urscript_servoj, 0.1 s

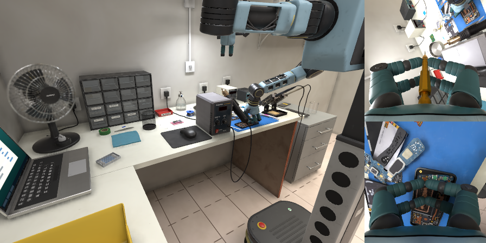R joints 46 4 -90 65 36 -73 -120, 438 -1 750, 19 -11 -98, -96 -22 -16, 0, tips 19 -9 110, 19 8 108, -19 6 108, -19 -6 108. L joints 93 85 -81 135 -93 55 -163, 459 200 1170, 55 -42 -72, -57 43 -70, 4, tips 19 10 109, 19 -11 109, -19 -6 107, -19 6 107. Torso joints 787. Base. Camera -335 847 1214, 83 -41 -39, -45 -89 -2
servoj([0.8027, 0.0767, -1.5635, 1.1371, 0.6369, -1.2694, -2.0942]) # right
rq_move(255) # right
set_thumb([0.019, -0.009, 0.110]) # right
set_index([0.019, 0.008, 0.108]) # right
set_middle([-0.019, 0.006, 0.108]) # right
set_ring([-0.019, -0.006, 0.108]) # right
servoj([1.6207, 1.4769, -1.4150, 2.3554, -1.6252, 0.9675, -2.8503]) # left
rq_move(245) # left
set_thumb([0.019, 0.010, 0.109]) # left
set_index([0.019, -0.011, 0.109]) # left
set_middle([-0.019, -0.006, 0.107]) # left
set_ring([-0.019, 0.006, 0.107]) # left
set_torso([0.787])
set_base([0.000, 0.000, 0.0000])

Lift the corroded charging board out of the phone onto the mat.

servoj([0.8026, 0.0801, -1.5376, 1.1189, 0.6903, -1.2578, -2.1441]) # right
set_thumb([0.019, -0.005, 0.106]) # right
set_index([0.018, 0.005, 0.106]) # right
set_middle([-0.019, 0.002, 0.106]) # right
set_ring([-0.019, -0.003, 0.105]) # right
servoj([1.6210, 1.4768, -1.4147, 2.3557, -1.6256, 0.9685, -2.8500]) # left
rq_move(255) # left
set_thumb([0.019, 0.006, 0.106]) # left
set_index([0.019, -0.004, 0.104]) # left
set_middle([-0.019, -0.001, 0.104]) # left
set_ring([-0.019, 0.001, 0.104]) # left
